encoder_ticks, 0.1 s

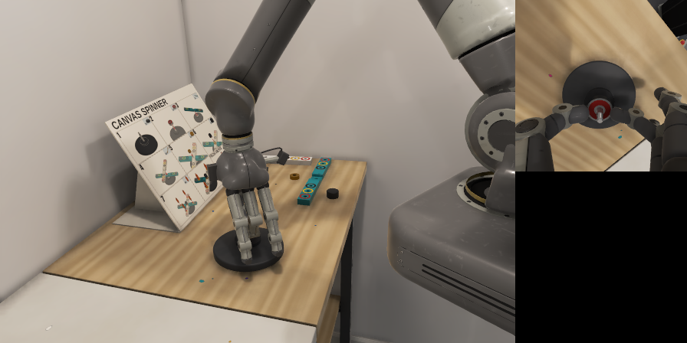R joints -1 31 25 119 -31 42 -132, 481 175 60, -3 0 -100, -94 33 3, 30, tips 0 -30 158, 30 95 176, 0 24 160, -30 95 176. Torso joints 758. Base. Camera -157 606 508, 74 -55 -39, -61 -79 -6
2038,2395,2329,3403,1698,2524,541,30,0,-30,158,30,95,176,0,24,160,-30,95,176,758,0,0,2048

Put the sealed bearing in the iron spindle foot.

2033,2407,2322,3405,1693,2507,553,16,0,-23,155,30,95,176,0,13,156,-30,94,176,758,0,0,2048
